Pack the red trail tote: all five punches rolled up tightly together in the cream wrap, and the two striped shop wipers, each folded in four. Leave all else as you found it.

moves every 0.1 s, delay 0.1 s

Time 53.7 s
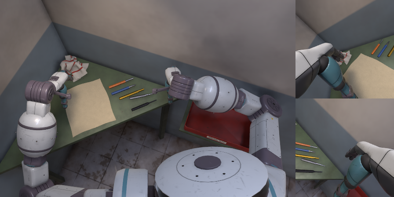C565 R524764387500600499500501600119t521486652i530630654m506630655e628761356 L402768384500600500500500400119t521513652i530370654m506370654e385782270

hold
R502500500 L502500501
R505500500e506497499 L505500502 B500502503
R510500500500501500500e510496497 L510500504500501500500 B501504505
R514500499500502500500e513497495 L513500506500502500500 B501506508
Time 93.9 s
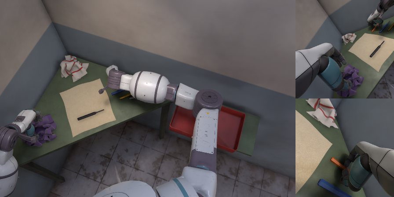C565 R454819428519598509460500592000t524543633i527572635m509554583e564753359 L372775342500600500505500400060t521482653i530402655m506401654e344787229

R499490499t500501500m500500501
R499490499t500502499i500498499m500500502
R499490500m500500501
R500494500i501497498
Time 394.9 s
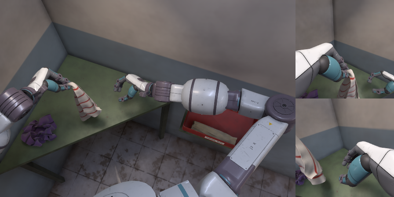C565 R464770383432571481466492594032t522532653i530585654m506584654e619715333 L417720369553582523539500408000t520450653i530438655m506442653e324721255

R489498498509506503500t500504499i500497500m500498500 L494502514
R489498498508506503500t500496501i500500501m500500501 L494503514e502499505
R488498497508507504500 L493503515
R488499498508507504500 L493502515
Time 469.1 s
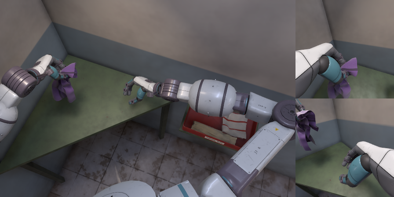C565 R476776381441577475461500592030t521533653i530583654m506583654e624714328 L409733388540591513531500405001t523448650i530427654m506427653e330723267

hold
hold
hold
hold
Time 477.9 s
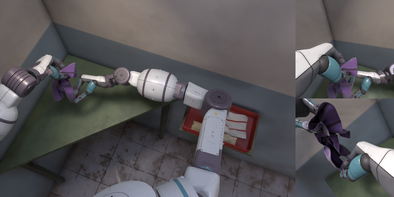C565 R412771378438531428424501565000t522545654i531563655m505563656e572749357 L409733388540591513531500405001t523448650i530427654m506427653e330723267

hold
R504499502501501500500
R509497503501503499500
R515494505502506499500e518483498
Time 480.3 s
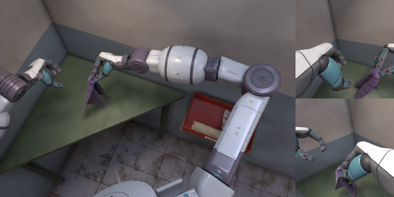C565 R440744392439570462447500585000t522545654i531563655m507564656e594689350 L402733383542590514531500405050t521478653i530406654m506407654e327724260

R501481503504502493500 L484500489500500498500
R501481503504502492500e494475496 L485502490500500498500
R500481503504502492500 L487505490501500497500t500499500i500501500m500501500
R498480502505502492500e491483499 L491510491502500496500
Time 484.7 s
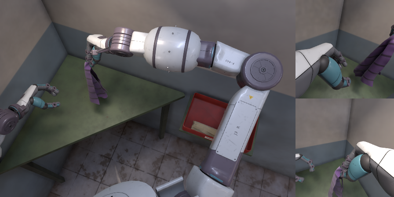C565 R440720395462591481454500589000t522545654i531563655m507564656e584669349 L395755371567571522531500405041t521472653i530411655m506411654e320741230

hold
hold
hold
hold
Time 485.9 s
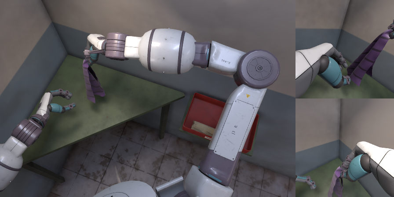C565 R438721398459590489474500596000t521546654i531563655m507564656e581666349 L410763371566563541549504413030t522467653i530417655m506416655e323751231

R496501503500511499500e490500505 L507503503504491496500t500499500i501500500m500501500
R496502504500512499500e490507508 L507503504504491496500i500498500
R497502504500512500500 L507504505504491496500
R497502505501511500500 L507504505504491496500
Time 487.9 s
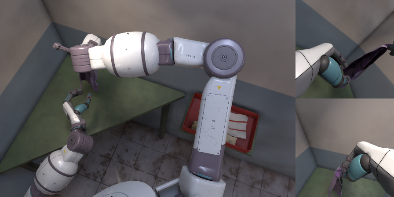C565 R432723406462591517542500591000t521546654i531563655m507565657e555658355 L423768382535528589593501463028t522466653i530418654m506417655e361801243

L506503504503494498500
L503501503
hold
hold
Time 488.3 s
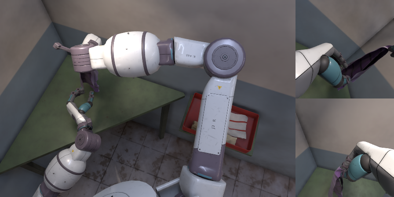C565 R433723406462591517542500591000t521546654i531563655m507565657e555658355 L425768383529524593595500470028t522466653i530418654m506417655e369806246

hold
hold
hold
hold
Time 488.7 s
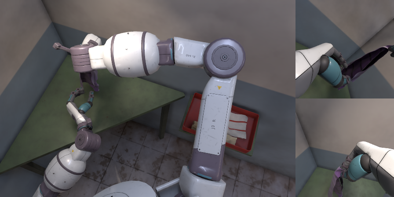C565 R432723406462591517542500591000t521546654i531563655m507565657e555658355 L425769383529524593595500470028t522466653i530418654m506417655e369806246

hold
hold
hold
hold
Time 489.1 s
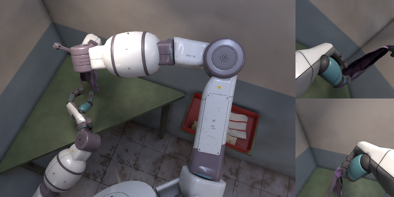C565 R432723406462591517542500591000t521546654i531563655m507565657e555658355 L425769383529524593595500470028t522466653i530418654m506417655e369806246

hold
hold
hold
hold
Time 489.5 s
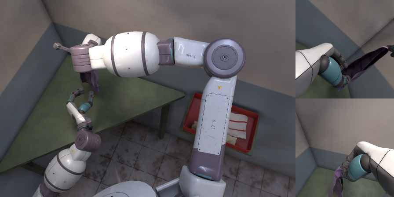C565 R432723406462591517542500591000t521546654i531563655m507565657e555658355 L425769383529524593595500470028t522466653i530418654m506417655e369806246

hold
hold
hold
hold
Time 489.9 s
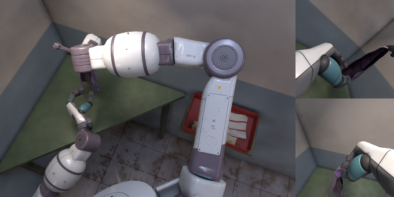C565 R432723406462591517542500591000t521546654i531563655m507565657e555658355 L425769383529524593595500470028t522466653i530418654m506417655e369806246

hold
hold
hold
hold
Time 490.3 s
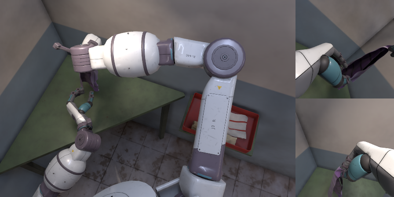C565 R432723406462591517542500591000t521546654i531563655m507565657e555658355 L425769383529524593595500470028t522466653i530418654m506417655e369806246

hold
hold
hold
L503501503
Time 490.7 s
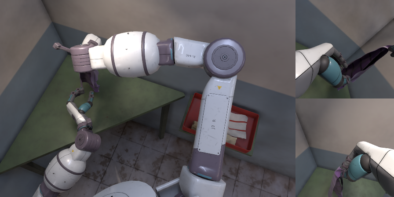C565 R432723406462591517542500591000t521546654i531563655m507565657e555658355 L425769383529524593595500470028t522466653i530418654m506417655e369806246

L505501506
L509502509
L510502511
L510503513e508500513
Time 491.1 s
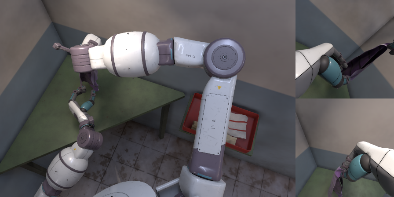C565 R432723406462591517542500591000t521546654i531563655m507565657e555658355 L427769386530524592595500470028t522466653i530418654m506417655e371807248

L507503514
L505504515
L503505516
L502503513
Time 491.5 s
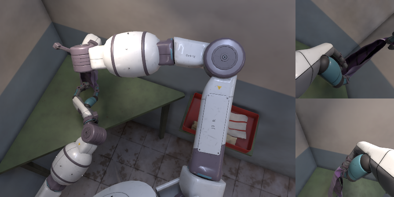C565 R432723406462591517542500591000t521546654i531563655m507565657e555658355 L430771392529524592595500470028t522466653i530418654m506417655e375807253

L502501509
L501501505
hold
hold
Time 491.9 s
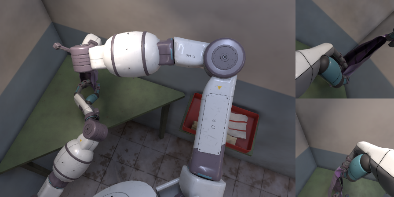C565 R432723406462591517542500591000t521546654i531563655m507565657e555658355 L431772396529524592595500470028t522466653i530418654m506417655e377807255

Lt500499500m500502500
Lt500496500i500503500m500505500
Lm500505500
Lt500496500i500504500m500505500
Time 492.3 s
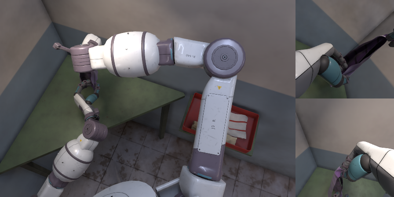C565 R432723406462591517542500591000t521546654i531563655m507565657e555658355 L431772395529524592595500470023t522463653i530419654m506421655e377807255

Lt500496500i500504500m500505500
Lt500496500i500504500m500505500
Lt500496500i500504500m500506500
Lt500496500i500504500m500506500
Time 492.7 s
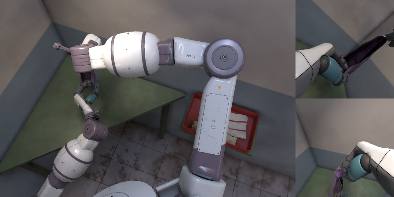C565 R432723406462591517542500591000t521546654i531563655m507565657e555658355 L431772395529524592595500470013t522459653i530424654m506427655e377807255

Lt499496500i500504500m500506499
Lt499496500i500504500m500506499
Lt500496500i500504500m500504500
Lt500496500i500504500m500504500
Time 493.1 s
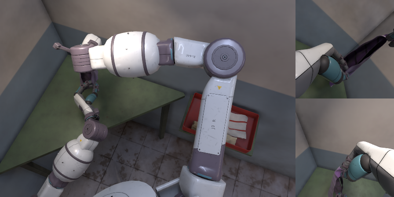C565 R432723406462591517542500591000t521546654i531563655m507565657e555658355 L431772395529524592595500470001t521454653i529429654m506435654e377807255

Lt500496500i500504500m500504500
Lt500496500i500505500
Lt500495500i500505500
Lt500493499i500506499
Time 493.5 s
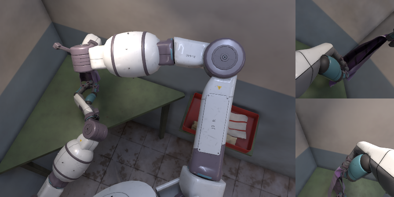C565 R432723406462591517542500591000t521546654i531563655m507565657e555658355 L431772395529524592595500470000t521452654i530433655m506437655e377807255

Lt500493498m500503499
Lt501482494i500511496m500507497
Lt503473489i499517492m501510495
Lt503470487i499520491m501510494
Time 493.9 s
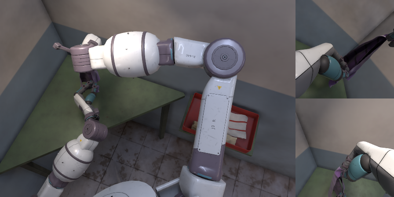C565 R432723406462591517542500591000t521546654i531563655m507565657e555658355 L431772395529524592595500470000t521450654i530435655m505439655e377807255

Lm501509495
Li496518492
Li492515493
hold
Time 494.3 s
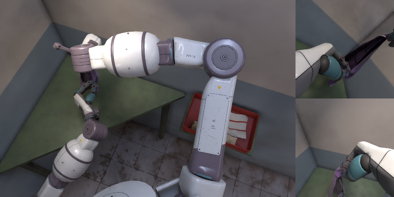C565 R432723406462591517542500591000t521546654i531563655m507565657e555658355 L431772395529524592595500470000t520446653i531436655m506443653e377807255

Li499518492
hold
hold
Li492515494
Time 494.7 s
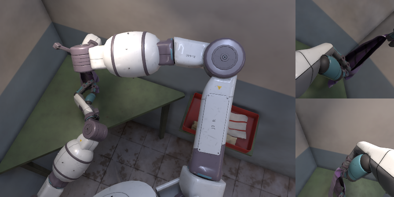C565 R432723406462591517542500591000t521546654i531563655m507565657e555658355 L431772395529524593595500470000t522446653i538438654m506442653e377807255

Li491514494
Lt503474489i492515493
L500500500
Li498520491
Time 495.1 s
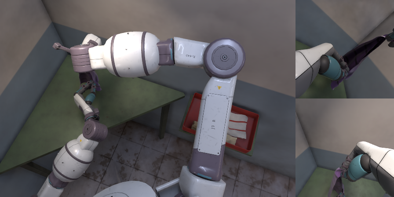C565 R432723405462591517542500591000t521546654i531563655m507565657e555658355 L430771395529524593595500470000t519445652i529432656m505438655e377807255

hold
hold
hold
hold
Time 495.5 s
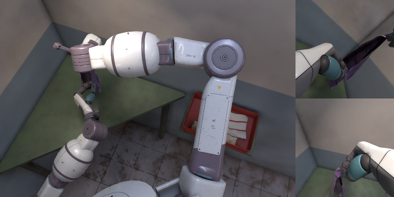C565 R433723406462591517542500591000t521546654i531563655m507565657e555658355 L431771395529524592595500470000t518445652i525432656m505438655e377807255

hold
hold
hold
R500500500
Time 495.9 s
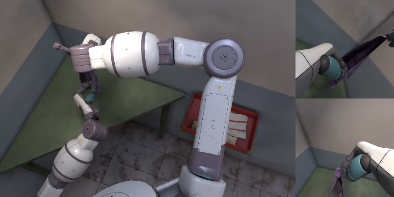C565 R432723406462591517542500591000t521546654i531563655m507565657e555658355 L430772396529524592595500470000t518445652i525432656m505438655e377807255

hold
hold
hold
hold
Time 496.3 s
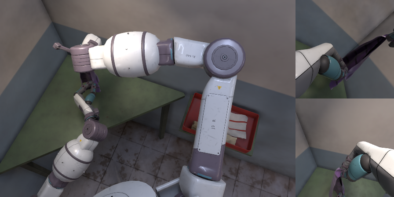C565 R432723406462591517542500591000t521546654i531563655m507565657e555658355 L430771395529524592595500470000t518445652i525432656m505438655e377807255

hold
hold
hold
hold
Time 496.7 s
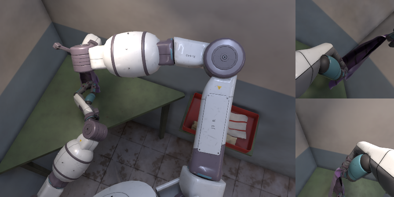C565 R432723406462591517542500591000t521546654i531563655m507565657e555658355 L430772395529524592595500470000t518445652i525432656m505438655e377807255

hold
hold
hold
hold
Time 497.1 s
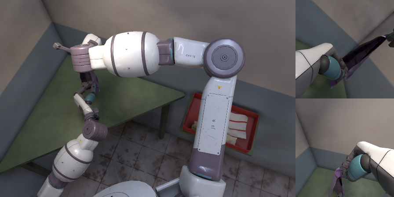C565 R432723406462591517542500591000t521546654i531563655m507565657e555658355 L430772395529524592595500470000t518445652i525432656m505438655e377807255

hold
hold
hold
hold
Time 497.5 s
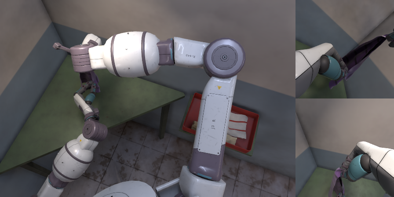C565 R432723406462591517542500591000t521546654i531563655m507565657e555658355 L430772395529524592595500470000t518445652i525432656m505438655e377807255

hold
hold
hold
hold
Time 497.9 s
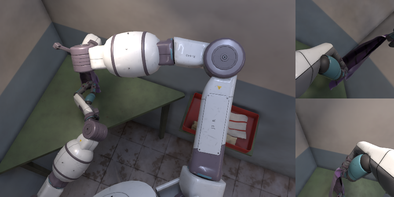C565 R432723406462591517542500591000t521546654i531563655m507565657e555658355 L430772395529524592595500470000t518445652i525432656m505438655e377807255

hold
hold
hold
hold
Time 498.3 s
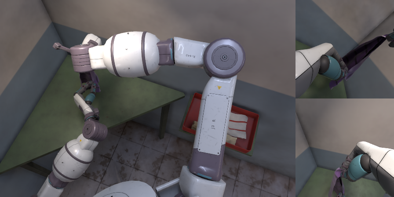C565 R432723406462591517542500591000t521546654i531563655m507565657e555658355 L430772395529524592595500470000t518445652i525432656m505438655e377807255

hold
hold
hold
hold
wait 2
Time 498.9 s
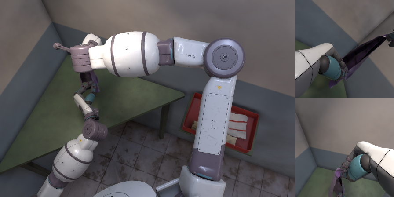C565 R432723406462591517542500591000t521546654i531563655m507565657e555658355 L430772395529524592595500470000t518445652i525432656m505438655e377807255

hold
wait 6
R503504502500496500500 L499497496498502501500e490494500
R505509505500493500500 L498493491496505502500
R509513507500491500500e518509500 L496488486493507503500
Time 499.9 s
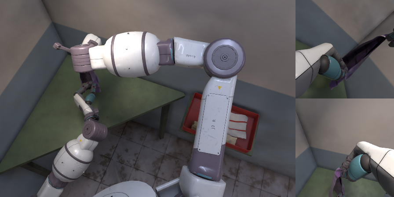C565 R433723406462591517540500592000t521546654i531563655m507565657e556659355 L430771395530525592595500469000t518445652i525432656m505438655e376806255

R509513507500490501500 L496486483491509504500
R508508504500490501500 L494483481490510505500
R506505501500490500500 L494484480490511505500
R504502500501490500500 L493484482490511505500e468471500
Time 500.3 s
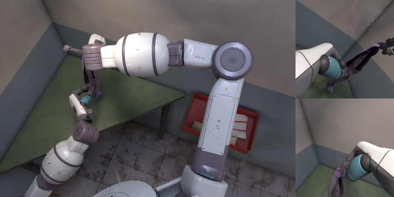C565 R436728408460591511527500596000t521546654i531563655m507565657e564663355 L429766388539537585591501458000t518445652i525432656m505438655e365799254

R503503500500491501500 L493485485490510506500e469469502
R504503500500491501500 L491484491490510507500t506475489
R504503500500490500500 L490485496491510507500
R505503500500490500500 L489485498491510507500
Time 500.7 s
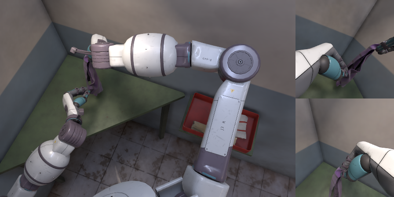C565 R437729408458591506514500599000t521546654i531563655m507565657e570666354 L427760381546551573584502446000t518445652i526433656m505438655e353787254

R504502500500490501500 L489485498491510508500
R504502500500490501500e513505497 L489484497492510508500
R504502500500491500500 L488485497492510508500
R504502500500491500500 L489485498491510507500
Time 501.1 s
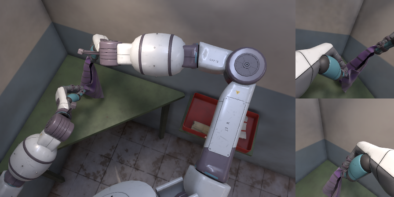C565 R439731408458591500499500600000t521546654i531562655m507565657e575670354 L422755380549564559575503434000t519446653i525432656m505439655e344775257

R503503500500490500500 L489485498491510507500
R504503501500490500500 L490485498492510507500e486469506
R504503500499490501500 L489486498492510508500
R504503500499491501500 L489485499492510508500
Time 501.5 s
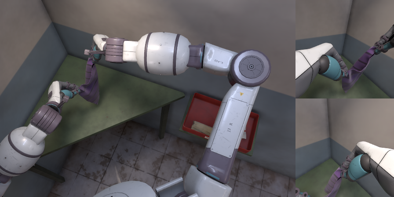C565 R440732408459591494486500599000t521546654i531562655m507565656e579672353 L418749378549575544565502424000t519446653i525432656m505439655e338763259

R504503500500491500500 L490485500493510509500
R504502500500490500500 L491486502494510509500
R504503500500490500500 L491487503495509510500
R504503500500491500500e506506499 L491487504496509510500
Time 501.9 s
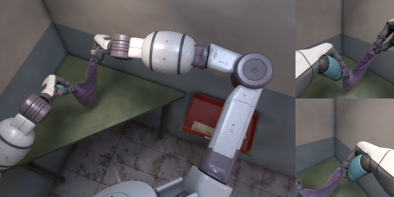C565 R442733407460591488472500596000t521546654i531563655m507564656e582675353 L414744377544585529553501416000t519446653i525433655m505439655e335752262

R504503500500491500500e506506499 L491486505496510510500
R504502500500490500500e506506499 L491486504495510510500
R503502500500490501500e505507500 L492486504496510511500
R503502500500490501500 L493487504496509511500
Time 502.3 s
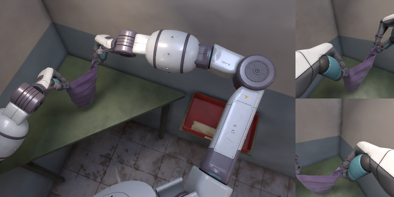C565 R443734407462591483459500591000t521546654i531563655m507564656e585678352 L410738378535592518541502409000t519446653i525432656m505440654e334744267

R504502501500491500500 L492487504496509510500
R504504500499496500500 L491488503495510510500
R504503499499501501500 L491488504496509510500
R503502499500501500500 L493489503497508508500
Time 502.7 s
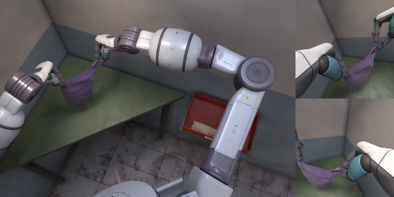C565 R445735407464591479449500586000t522546654i531563655m507564656e586681353 L406733379522597508528501404000t519446653i525432656m505440654e335736271

R502501499500498500500 L496492502497506506500
L498496501
R500501501500499500500 L499499501
R500500501 L499500500
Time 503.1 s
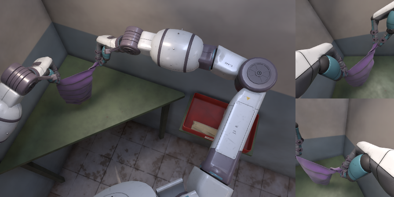C565 R446735406464591478448500586000t522546654i531563655m507564656e587682352 L404730380514599502519500402000t519446653i525433655m505440654e336731274

hold
hold
hold
hold
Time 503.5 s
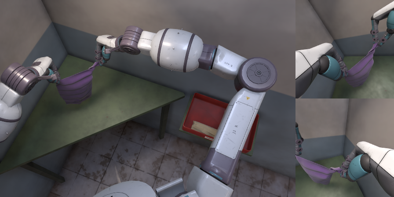C565 R446735406464591478448500586000t522546654i531563655m507564656e587682352 L403730380514599502519500402000t519446653i525433655m505440654e336731274

hold
hold
hold
hold
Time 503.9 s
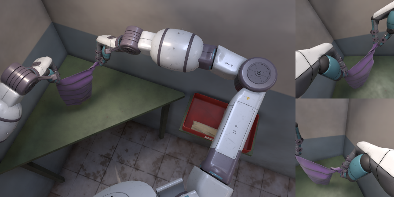C565 R446735407464591478448500586000t522546654i531563655m507564656e587682352 L403730380514599502519500402000t519446653i525433655m505440654e336731274

hold
hold
hold
hold
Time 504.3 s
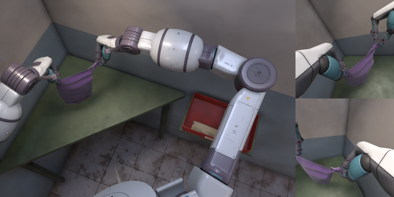C565 R446735407464591478448500586000t522546654i531563655m507564656e587682352 L404730380514599502519500402000t519446653i525433655m505440654e336731274

hold
hold
hold
R497502498t503527490i498483493m500490494 L500500500499500501500
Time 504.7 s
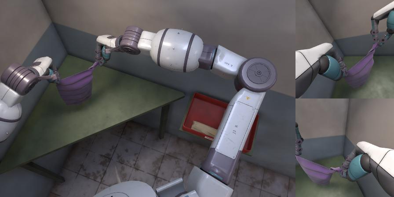C565 R446735407464591478448500586000t522546654i531563655m507564656e587682352 L403730380514599502519500402000t519446653i525433655m505440654e336731274

R493504496t501518494i498492496m500494496 L500500500498501502500
R490507494t500505498i498506500m499503498 L500500501496502502500
R490509494t500498499i499509500m500508499e492497503 L500500501495502502500
R491511495t500492500i499512499m500512499 L500500502495501502500
